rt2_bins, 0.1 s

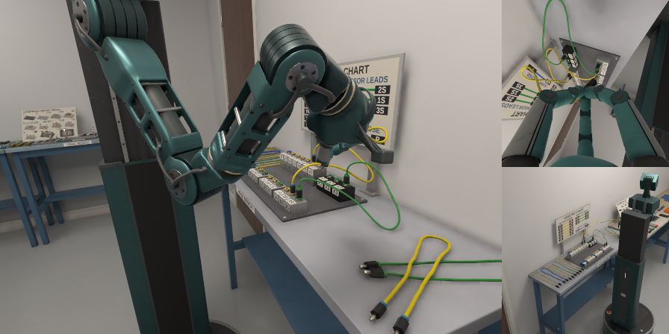R 284 363 1104, -65 35 -67, -43 -90 -5, 2, tips 0 -10 151, 6 3 150, -10 6 151. Base. Camera 693 64 1230, -91 30 -30, 33 94 -6

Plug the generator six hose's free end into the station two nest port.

0 128 128 128 128 128 128 255 128 128 128 128 128 128 128 128 128 126 128 128
